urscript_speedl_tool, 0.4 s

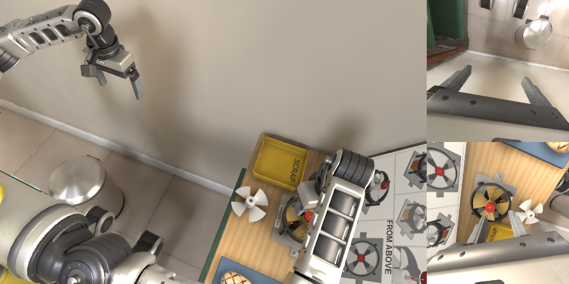R 248 607 203, 0 100 0, -99 0 -16, 46. L -245 524 512, 0 100 0, -91 0 41, 110. Base. Camera 749, 2 84 54, 100 -2 0

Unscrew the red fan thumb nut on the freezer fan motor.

speedl(in_tool([0.003, -0.004, 0.023, 0.00, 0.00, 0.59]), a=5) # right
rq_move(149) # right
speedl(in_tool([0.000, 0.000, 0.000, 0.00, 0.00, 0.00]), a=5) # left
rq_move(0) # left
set_base([0.000, 0.000, 0.000])
